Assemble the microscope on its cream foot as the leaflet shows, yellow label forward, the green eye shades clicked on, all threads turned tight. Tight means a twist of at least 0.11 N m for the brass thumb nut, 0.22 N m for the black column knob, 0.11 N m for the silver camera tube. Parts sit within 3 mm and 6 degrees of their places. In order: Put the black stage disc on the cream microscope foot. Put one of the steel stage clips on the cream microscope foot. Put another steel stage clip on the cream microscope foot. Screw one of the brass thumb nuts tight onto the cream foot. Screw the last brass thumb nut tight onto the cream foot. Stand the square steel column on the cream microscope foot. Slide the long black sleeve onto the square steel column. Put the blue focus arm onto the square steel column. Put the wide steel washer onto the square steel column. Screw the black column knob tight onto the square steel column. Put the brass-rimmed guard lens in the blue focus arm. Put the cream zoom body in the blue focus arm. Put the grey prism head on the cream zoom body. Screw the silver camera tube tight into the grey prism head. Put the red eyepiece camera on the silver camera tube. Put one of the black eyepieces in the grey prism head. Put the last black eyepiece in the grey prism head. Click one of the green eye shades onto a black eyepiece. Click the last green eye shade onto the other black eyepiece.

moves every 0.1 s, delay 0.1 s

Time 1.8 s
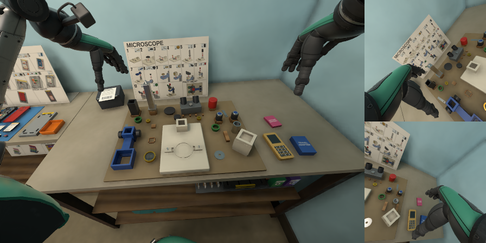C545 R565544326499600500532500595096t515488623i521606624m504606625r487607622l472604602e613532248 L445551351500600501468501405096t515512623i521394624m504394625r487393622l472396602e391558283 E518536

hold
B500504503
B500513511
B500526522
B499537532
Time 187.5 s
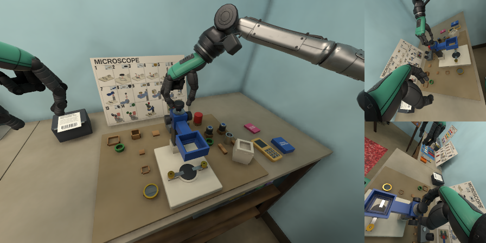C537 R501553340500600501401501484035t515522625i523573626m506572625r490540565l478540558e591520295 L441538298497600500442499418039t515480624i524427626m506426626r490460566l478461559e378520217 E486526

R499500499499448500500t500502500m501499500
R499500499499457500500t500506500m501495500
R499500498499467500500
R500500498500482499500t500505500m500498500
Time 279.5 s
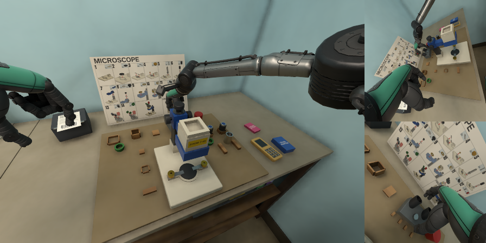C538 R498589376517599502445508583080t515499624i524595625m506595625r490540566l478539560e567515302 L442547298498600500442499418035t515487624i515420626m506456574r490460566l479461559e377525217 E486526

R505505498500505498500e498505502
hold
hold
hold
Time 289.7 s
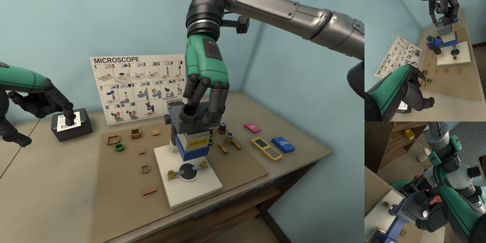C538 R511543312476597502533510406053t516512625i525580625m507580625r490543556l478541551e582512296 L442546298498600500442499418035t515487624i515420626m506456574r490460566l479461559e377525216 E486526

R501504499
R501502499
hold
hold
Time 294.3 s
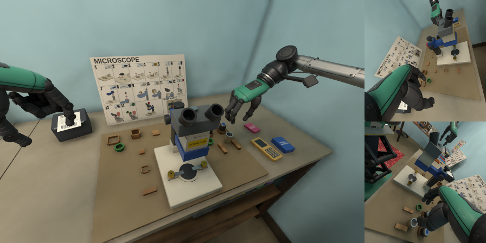C538 R554574349496600499403496475041t515519624i524575625m507575625r490541566l479539560e610524280 L442547298498600501442499418035t515487624i515420626m506456574r490460566l479461559e377525217 E486526

R501540517501504497500
R499528509
R499517503
hold
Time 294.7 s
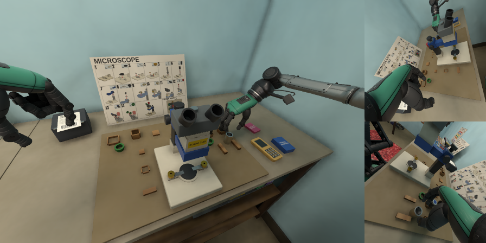C538 R555590355499600499402498481041t515519624i524575625m507575625r490541566l479539560e606530286 L442547298498600500442499418035t515487624i515420626m506456574r490460566l479461559e377526216 E486526

R499501499501499499500
hold
hold
hold
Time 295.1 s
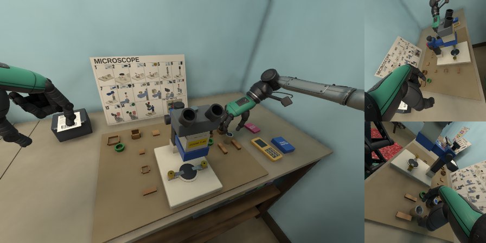C538 R555591356500600500402500480041t515519624i524575625m507575625r490541566l479539560e605530287 L442547298498600500442499418035t515487624i515420626m506456574r490460566l479461559e377526217 E486526

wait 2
R500507498
R500515498t500503500i500498500m500497500
R501519498t500505500i500496500m500495500
R501517499i500496500m500495500
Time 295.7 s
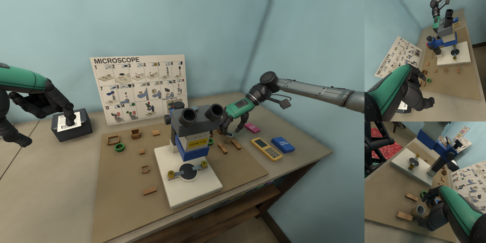C538 R555593356500600500402499480041t515519624i524575625m507575625r490541566l479539560e605531287 L442547298498600500442499418035t515487624i515420626m506456574r490460566l479461559e377526217 E486526

R500510499501501500500t500504500i500496500m500495500
Rt500503500i500496500m500495500
R500499498500500500500t500503500i500496500m500495500
Rt499503500i500496500m500494499
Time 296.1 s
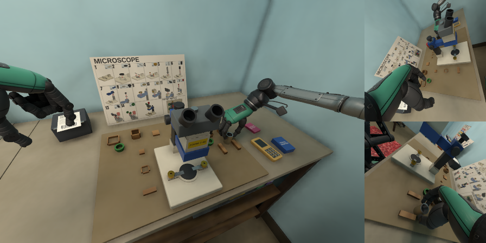C538 R555599355499600500402500480028t516525624i524569625m507568626r490541566l479539560e605533287 L442547298498600500442499418035t515487624i515420626m506456574r490460566l479461559e377526216 E486526

Rt499500500i500496500m500499499
Rt500499500i500496500
Rt500501500i500501500m500499500
R501499499t501509498i499498499m500496499r500500499l500500499
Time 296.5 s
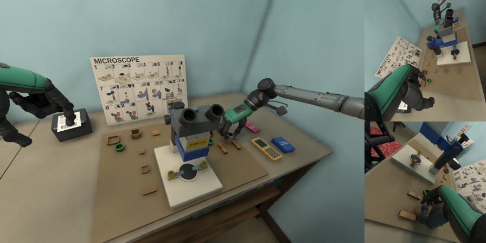C538 R555599355499600500402499480026t515524624i524564625m507566625r490541566l479539560e605533287 L442547298498600500442499418035t515487624i515420626m506456574r490460566l479461559e377526217 E486526

R501492499t501514497i499496499m499493498r500500497l500500497
R500483499t501513497i499494499l501500497
R499469498501499500500m500493497r500500497e500489499
R498457497501497500500t501512497i499493498m500492497r500500497l501501498e499486499
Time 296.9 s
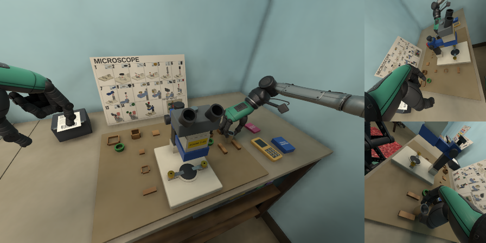C538 R555595355499600500402499480023t515527624i524565625m506565625r490540564l479539557e606532286 L442547298498600500442499418035t515487624i515420626m506456574r490460566l479461559e377526216 E486526

R495445494500495500500t501513497l500500498e497484500
R492440491500494500500t501514496i499493498r500500497l500500498e497483500
R488439488500494500500t501517496i499493498m500492497l500500498e494480500
R484441484500493500500t501518495i499492498m500491497r500500497l500501498e494481499
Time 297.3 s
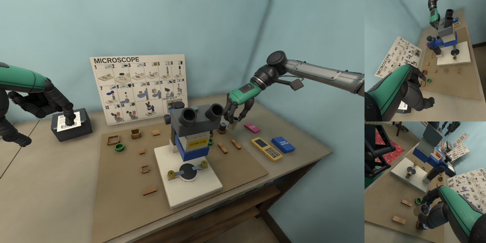C538 R553574354499600501403500474022t515527624i524564625m506564625r491540561l479540555e606526285 L442546298498600500442499418035t515487624i515420626m506456574r490460566l479461559e377525216 E486526

R479445479500493500500l500501498e494482499
R475447476501494500500r499501498l500501498e494482499
R470452472500494500500e492482500
R467455469500494500500e491483501
